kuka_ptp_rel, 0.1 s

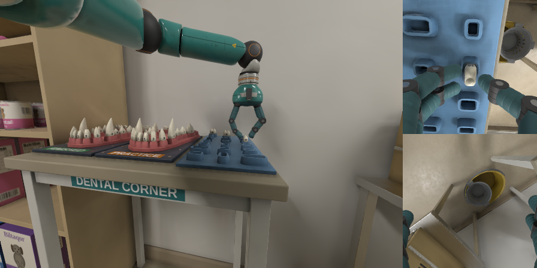R joints 142 58 -79 102 121 -98 -13, 433 -72 196, 0 0 -100, 0 100 0, 126, tips 0 -75 146, 12 74 147, -12 74 147. L joints 125 75 -96 91 -73 82 -15, 559 274 28, -1 0 -100, 56 -83 0, 19, tips 0 18 145, 12 -17 146, -12 -18 146. Torso joints 377. Base. Head 46 8. Camera 159 66 87, 69 71 -14, 72 -70 0

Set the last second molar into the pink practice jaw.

L: PTP_REL {A1 -0.18, A2 -0.05, A3 -0.03, A4 0.02, A5 -0.10, A6 -0.19, A7 0.02}
L: GRIP(11.0)
L: SET_index({index_x 0.0, index_y 1.6, index_z -0.2})
L: SET_middle({middle_x 0.0, middle_y 0.9, middle_z 0.0})
